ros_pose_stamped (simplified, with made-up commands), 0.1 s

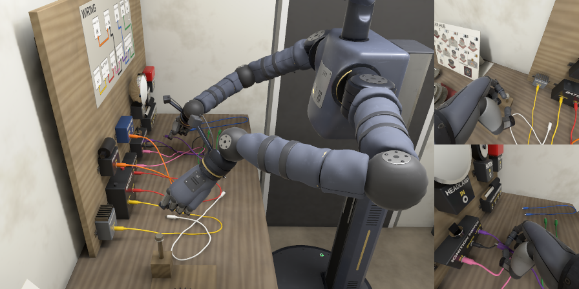R 624 -220 87, 52 5 -85, -6 -99 -10, 2, tips 18 34 107, 19 56 108, 7 45 63, -10 43 56, -22 42 51. L 521 339 230, 26 -47 -84, -69 -70 18, 10, tips 17 -29 106, 17 -65 108, 7 -43 74, -10 -40 66, -21 -39 59. Base. Camera 417 1005 781, 1 -86 -51, -100 -2 1
right_pose: {position: {x: 0.6238, y: -0.2195, z: 0.0873}, orientation: {x: -0.962, y: 0.041, z: -0.268, w: 0.039}}
right_gripper: {position: 0.0016}
right_thumb: {thumb_x: 0.0178, thumb_y: 0.0339, thumb_z: 0.1066}
right_index: {index_x: 0.0189, index_y: 0.0557, index_z: 0.1084}
right_middle: {middle_x: 0.0068, middle_y: 0.0452, middle_z: 0.0627}
right_ring: {ring_x: -0.0100, ring_y: 0.0426, ring_z: 0.0559}
right_little: {little_x: -0.0220, little_y: 0.0421, little_z: 0.0509}
left_pose: {position: {x: 0.5213, y: 0.3394, z: 0.2303}, orientation: {x: 0.897, y: -0.344, z: 0.213, w: 0.180}}
left_gripper: {position: 0.0101}
left_thumb: {thumb_x: 0.0170, thumb_y: -0.0291, thumb_z: 0.1065}
left_index: {index_x: 0.0174, index_y: -0.0651, index_z: 0.1081}
left_middle: {middle_x: 0.0066, middle_y: -0.0434, middle_z: 0.0741}
left_ring: {ring_x: -0.0101, ring_y: -0.0404, ring_z: 0.0658}
left_little: {little_x: -0.0211, little_y: -0.0387, little_z: 0.0593}
base: {forward: 0.0000, left: 0.0000, turn_left: 0.000}

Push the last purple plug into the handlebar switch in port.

right_pose: {position: {x: 0.6265, y: -0.2728, z: 0.0842}, orientation: {x: -0.960, y: 0.039, z: -0.269, w: 0.066}}
right_gripper: {position: 0.0004}
right_thumb: {thumb_x: 0.0177, thumb_y: 0.0379, thumb_z: 0.1046}
right_index: {index_x: 0.0196, index_y: 0.0507, index_z: 0.1053}
right_middle: {middle_x: 0.0068, middle_y: 0.0448, middle_z: 0.0630}
right_ring: {ring_x: -0.0105, ring_y: 0.0421, ring_z: 0.0564}
right_little: {little_x: -0.0217, little_y: 0.0423, little_z: 0.0510}
left_pose: {position: {x: 0.5212, y: 0.3394, z: 0.2307}, orientation: {x: 0.897, y: -0.344, z: 0.213, w: 0.179}}
left_gripper: {position: 0.0107}
left_thumb: {thumb_x: 0.0170, thumb_y: -0.0290, thumb_z: 0.1065}
left_index: {index_x: 0.0173, index_y: -0.0648, index_z: 0.1081}
left_middle: {middle_x: 0.0066, middle_y: -0.0435, middle_z: 0.0743}
left_ring: {ring_x: -0.0101, ring_y: -0.0404, ring_z: 0.0651}
left_little: {little_x: -0.0208, little_y: -0.0388, little_z: 0.0594}
base: {forward: 0.0000, left: 0.0000, turn_left: 0.001}
